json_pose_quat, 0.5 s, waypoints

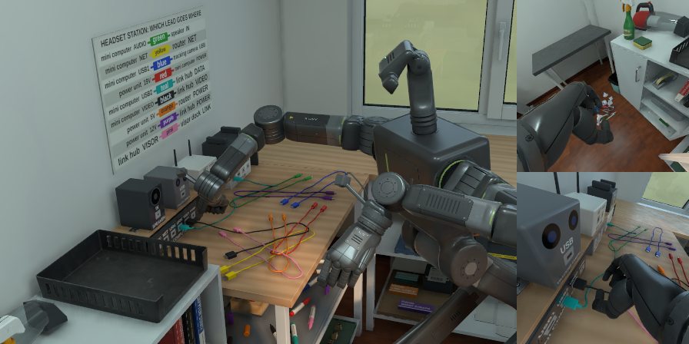R 539 -448 66, 28 -35 -89, -71 -70 5, 10, tips 19 28 106, 18 63 108, 7 43 74, -10 41 64, -22 39 58. L 458 276 221, 18 -29 -94, -85 -52 0, 16, tips 17 -24 106, 17 -67 108, 6 -43 74, -10 -40 66, -22 -39 60. Base. Camera 935 1230 907, -31 -87 -38, -93 35 -6
{"right": {"position": [0.539, -0.448, 0.066], "rotation": [0.109, 0.901, -0.369, 0.202], "gripper": 0.010, "thumb": [0.019, 0.028, 0.106], "index": [0.018, 0.063, 0.108], "middle": [0.007, 0.043, 0.074], "ring": [-0.010, 0.041, 0.064], "little": [-0.022, 0.039, 0.058]}, "left": {"position": [0.458, 0.276, 0.221], "rotation": [0.085, 0.860, -0.480, 0.151], "gripper": 0.016, "thumb": [0.017, -0.024, 0.106], "index": [0.017, -0.067, 0.108], "middle": [0.006, -0.043, 0.074], "ring": [-0.010, -0.040, 0.066], "little": [-0.022, -0.039, 0.060]}, "base": [0.000, 0.000, 0.000]}

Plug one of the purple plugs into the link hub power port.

{"right": {"position": [0.506, -0.415, 0.116], "rotation": [0.065, 0.951, -0.212, 0.214], "gripper": 0.007, "thumb": [0.018, 0.031, 0.106], "index": [0.018, 0.062, 0.108], "ring": [-0.010, 0.040, 0.066], "little": [-0.021, 0.039, 0.060]}, "left": {"position": [0.453, 0.246, 0.198], "rotation": [0.094, 0.756, -0.638, 0.114], "gripper": 0.005, "thumb": [0.017, -0.030, 0.106], "index": [0.019, -0.059, 0.106], "little": [-0.021, -0.039, 0.059]}}
